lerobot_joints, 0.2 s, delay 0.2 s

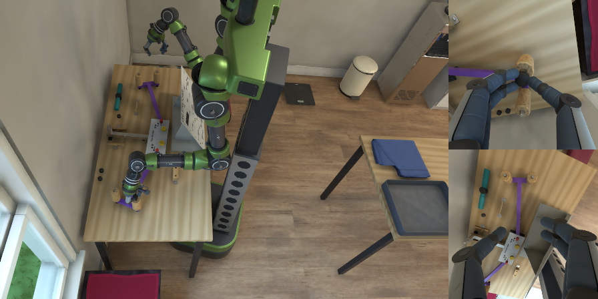R joints 29 8 124 35 -107 127, 472 -375 1185, 5 -9 -99, -77 -64 2, 53, tips 0 -36 145, 12 35 147, -12 35 146. L joints 21 -18 112 -29 -76 -120, 336 358 960, -3 -11 -99, 21 97 -11, 14, tips 0 16 144, 12 -15 146, -12 -15 146. Torso joints 831. Base. Camera -8 1052 2446, 0 -59 -81, -97 -20 15
{"right_j1.pos": 28.8, "right_j2.pos": 8.2, "right_j3.pos": 123.9, "right_j4.pos": 35.5, "right_j5.pos": -107.0, "right_j6.pos": 127.4, "right_grip.pos": 42, "right_thumb_x.pos": 0.0, "right_thumb_y.pos": -35.5, "right_thumb_z.pos": 145.5, "right_index_x.pos": 11.5, "right_index_y.pos": 34.8, "right_index_z.pos": 146.6, "right_middle_x.pos": -11.5, "right_middle_y.pos": 35.2, "right_middle_z.pos": 146.3, "left_j1.pos": 20.5, "left_j2.pos": -18.1, "left_j3.pos": 111.9, "left_j4.pos": -28.9, "left_j5.pos": -76.1, "left_j6.pos": -120.3, "left_grip.pos": 11, "left_thumb_x.pos": 0.0, "left_thumb_y.pos": 15.8, "left_thumb_z.pos": 144.3, "left_index_x.pos": 11.5, "left_index_y.pos": -15.2, "left_index_z.pos": 146.3, "left_middle_x.pos": -11.5, "left_middle_y.pos": -14.7, "left_middle_z.pos": 146.1, "t1.pos": 831.5, "forward.pos": 0.0, "left.pos": 0.0, "turn_left.pos": 0.0}

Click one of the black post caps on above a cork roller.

{"right_j1.pos": 28.8, "right_j2.pos": 8.1, "right_j3.pos": 123.9, "right_j4.pos": 35.5, "right_j5.pos": -107.0, "right_j6.pos": 127.4, "right_grip.pos": 43, "right_thumb_x.pos": 0.0, "right_thumb_y.pos": -35.0, "right_thumb_z.pos": 145.3, "right_index_x.pos": 11.5, "right_index_y.pos": 34.6, "right_index_z.pos": 146.7, "right_middle_x.pos": -11.5, "right_middle_y.pos": 36.0, "right_middle_z.pos": 146.3, "left_j1.pos": 21.1, "left_j2.pos": -18.3, "left_j3.pos": 111.2, "left_j4.pos": -27.7, "left_j5.pos": -75.3, "left_j6.pos": -120.4, "left_grip.pos": 0, "left_thumb_x.pos": 0.0, "left_thumb_y.pos": 5.0, "left_thumb_z.pos": 140.2, "left_index_x.pos": 11.5, "left_index_y.pos": -5.4, "left_index_z.pos": 143.0, "left_middle_x.pos": -11.5, "left_middle_y.pos": -4.9, "left_middle_z.pos": 142.3, "t1.pos": 831.5, "forward.pos": 0.0, "left.pos": 0.0, "turn_left.pos": 0.0}
